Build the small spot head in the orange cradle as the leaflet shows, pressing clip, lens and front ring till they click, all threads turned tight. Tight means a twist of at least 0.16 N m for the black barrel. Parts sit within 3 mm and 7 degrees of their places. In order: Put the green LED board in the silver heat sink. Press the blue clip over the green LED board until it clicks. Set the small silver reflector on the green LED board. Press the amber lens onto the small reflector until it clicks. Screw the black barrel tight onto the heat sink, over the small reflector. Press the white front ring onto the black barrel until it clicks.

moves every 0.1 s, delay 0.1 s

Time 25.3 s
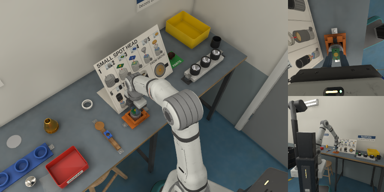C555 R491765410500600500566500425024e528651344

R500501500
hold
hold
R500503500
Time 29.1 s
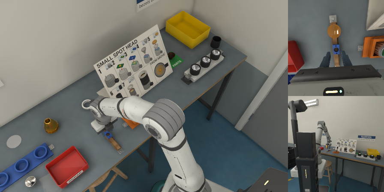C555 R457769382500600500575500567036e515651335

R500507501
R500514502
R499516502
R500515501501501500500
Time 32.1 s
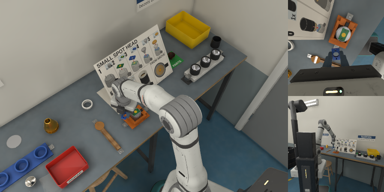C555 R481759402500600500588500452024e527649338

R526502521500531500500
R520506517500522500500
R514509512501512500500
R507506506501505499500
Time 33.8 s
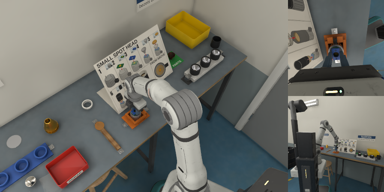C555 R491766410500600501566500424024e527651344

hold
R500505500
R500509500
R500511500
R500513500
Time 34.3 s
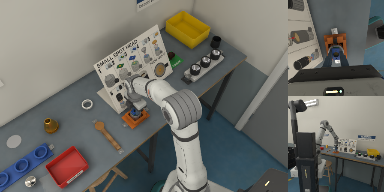C555 R491766410500600501566501425024e527651344

R500514500
R500514500499500500500
hold
hold
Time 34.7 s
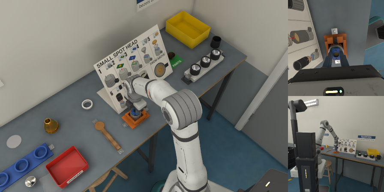C555 R491767410500600501566501425024e527651344

R500507500
R500501500
R500500500
R500500500499500501512
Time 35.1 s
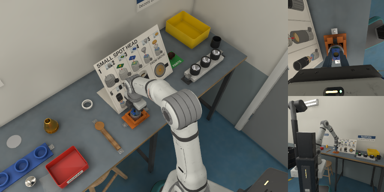C555 R491767410500600500566500425024e527651344

hold
hold
hold
hold
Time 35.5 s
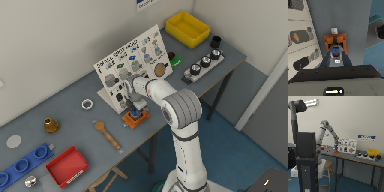C555 R491767410500600500566500425036e527651344

hold
R500488499
R497476497500499500524
R485468487501496500500
R470468477500492500500
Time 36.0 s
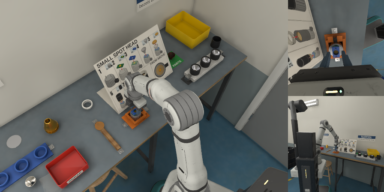C555 R488758407500600500567500426044e529649339

R458477468500489500500
R452490463500489500500
R449497461500488500500
R448500461499488500500
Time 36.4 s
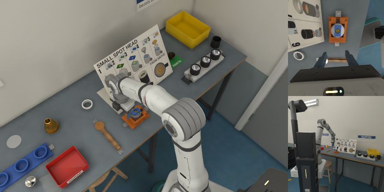C555 R471752394500600501577500437060e525648332

R449501460499488500500
R449501460499488501500
R449500460500488501500
R449500461500488500500
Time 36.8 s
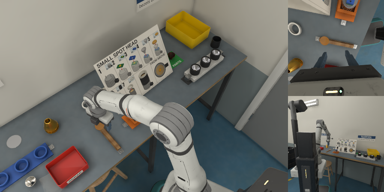C555 R449752377500600500588500452060e516649329

R448500461499488500500
R448501461499488501500
R449501461500488501500
R449500460500488500500
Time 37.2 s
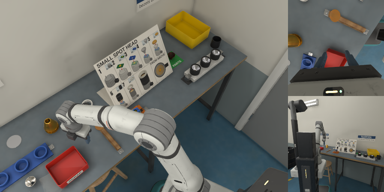C555 R426752360500600501595500468060e503654326

R449500460499488500500
R449500461499488501500
R449500461500488501500
R449501461500488501500
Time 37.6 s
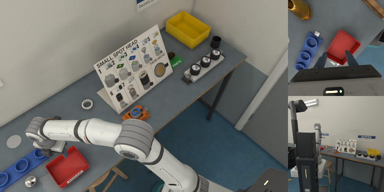C555 R401752341500600501599500489060e488662321

R449506461499488500500
R452513464499488500500
R462526471500488501500
R473536480500489501500
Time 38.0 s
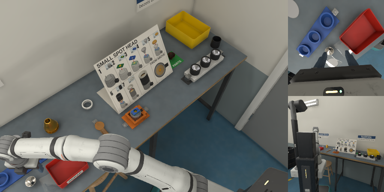C555 R383756327501600500600499504060e472677316

R486534490500493501500
R494526497500497501500
R500512500
R501504500
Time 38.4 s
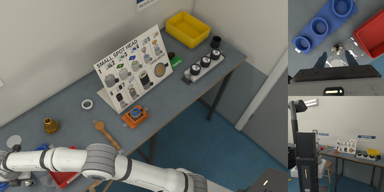C555 R378769323500600500599500514060e467683315

hold
hold
hold
hold
R502505503
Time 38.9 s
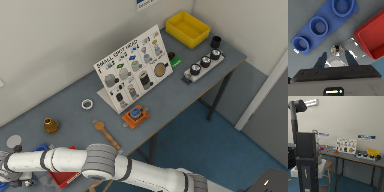C555 R378769323500600500599500513060e467682315

R504510505
R504511504
R502509501
R500505500
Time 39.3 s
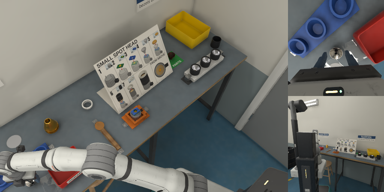C555 R379774324500600500599500513060e467683316

R500502500
hold
hold
R500499500500500500497
hold
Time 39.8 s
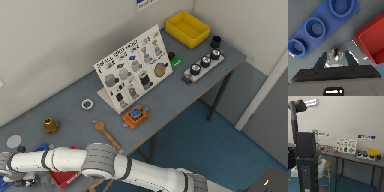C555 R379774324500600500599500513059e467683316

hold
R501500500500500500497
hold
R500500500500500500497
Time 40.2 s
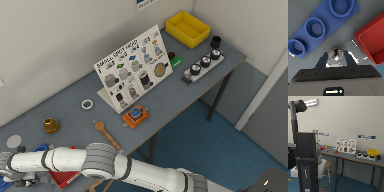C555 R379774324500600500599500513054e467683316

hold
R500500500500500500497
hold
R500499500500500500497
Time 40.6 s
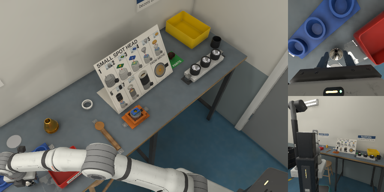C555 R379774324500600500599500513048e467683316

hold
R500500500500500500497
hold
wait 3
R501489500
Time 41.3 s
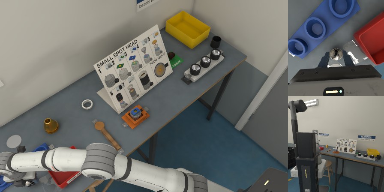C555 R379774324500600500599500514044e467683316

R501476500
R503460501500499500500
R507450504500498500500
R517449513500496500500
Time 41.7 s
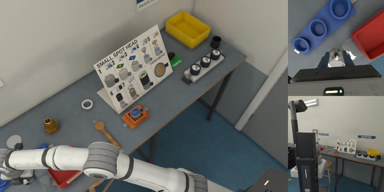C555 R380762325500600500599500514044e471677316

R529457522500494500500
R539473530500493499500
R545487535500493499500
R548496537500494500500
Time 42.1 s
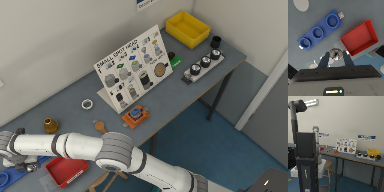C555 R396746337500600500597500524044e485664320

R549499537500494500500
R549499537500493500500
R548500538501493499500
R549500538501493499500
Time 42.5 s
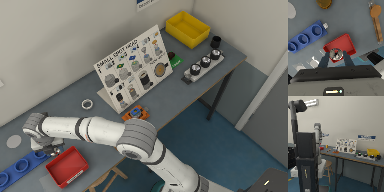C555 R417745354499600500594501534044e501655325

R548500537500494499500
R548500537500494500500
R548500538501493500500
R548500538501493499500
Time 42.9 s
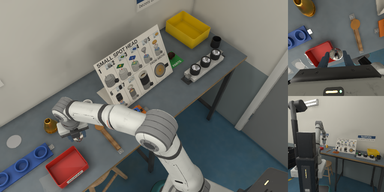C555 R435745368499600499591501542044e514650327

R548500537501493499500
R548500537500493499500
R548500537500494499500
R548500538501494500500
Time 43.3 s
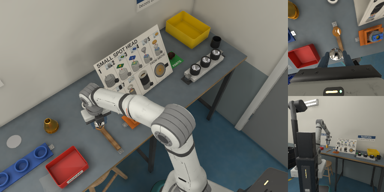C555 R457745384500600499586501551044e524647330

R548500538501493500500
R548501538501493499500
R547505537501494499500
R541513533500494499500
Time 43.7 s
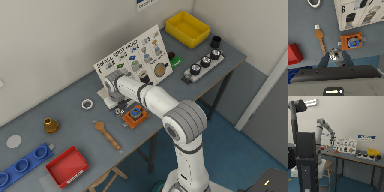C555 R478746400499600500580501560044e530647333

R534520527500494499500
R520522518501496499500
R508520508501498499500
R502512501
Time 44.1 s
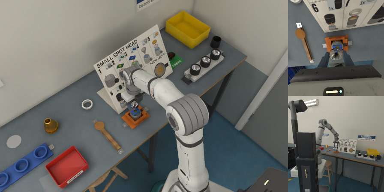C555 R490754410500600500576500565044e530649339

R500504500
hold
hold
R499504501
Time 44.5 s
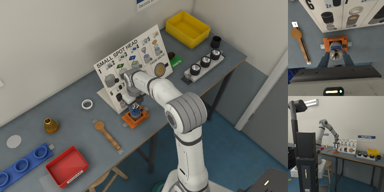C555 R490756410500600500575500566044e530649340

R500507501
R500508500
R500507500
hold
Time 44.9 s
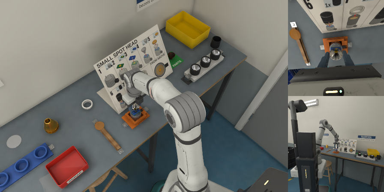C555 R490758410500600500575500566044e529649341

R499505500
hold
hold
R500499500
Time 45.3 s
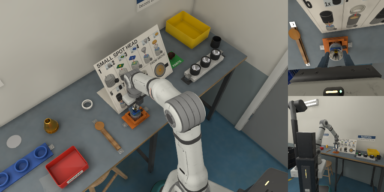C555 R490759410500600500575500566044e529649341

R500495500
hold
hold
hold
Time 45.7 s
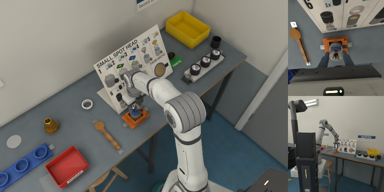C555 R490758410500600500575500566044e529649340

R500500499
R501500497
R501501498
R500503499
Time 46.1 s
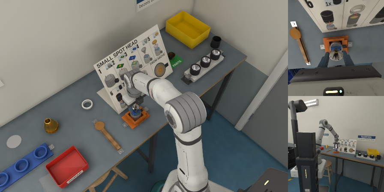C555 R491758409500600500575500566044e530649340

R500504500
R500504500
R500503500
R500501500
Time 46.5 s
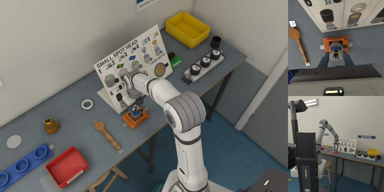C555 R490760409500600500575500566044e529649341

hold
hold
R500503500
R500505500
hold
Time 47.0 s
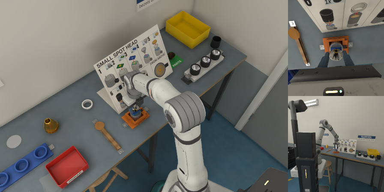C555 R490760409500600500575500566044e529649341

hold
hold
hold
R500500500500500500512
hold
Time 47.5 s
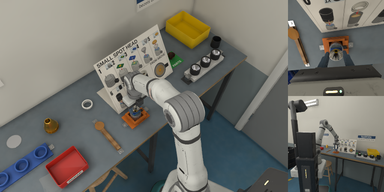C555 R490761409500600500575500566045e529649341

hold
R500499500
hold
hold
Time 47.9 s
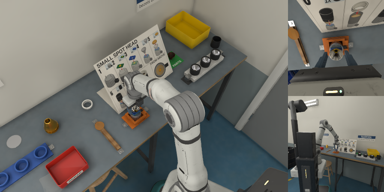C555 R490761409500600500575500566056e529649341

hold
R499491499
R494483498500500500503
R477487492
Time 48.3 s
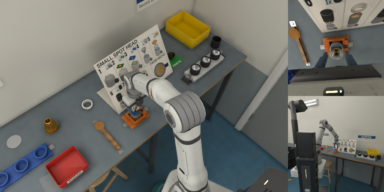C555 R489757409500600500575500566056e529649339

R459496486
R449505484
R448510483
R448513482
